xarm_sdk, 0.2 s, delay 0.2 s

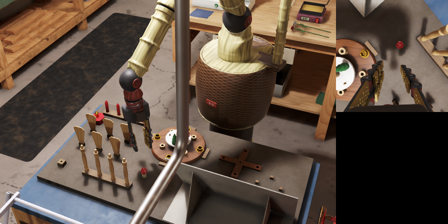R 695 18 130, 4 14 -99, 93 -37 -1, 41. Base. Camera 1538 907 1245, -59 -52 -62, -65 76 -3
arm.set_servo_cartesian([695.1, 18.2, 129.6, -179.2, -8.5, 68.4])
arm.set_gripper_position(266)
base.move(0.0, 0.0, 0.0)

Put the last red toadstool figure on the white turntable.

arm.set_servo_cartesian([742.8, 64.4, 105.6, -179.7, -9.2, 75.8])
base.move(0.1, 0.2, 0.0)
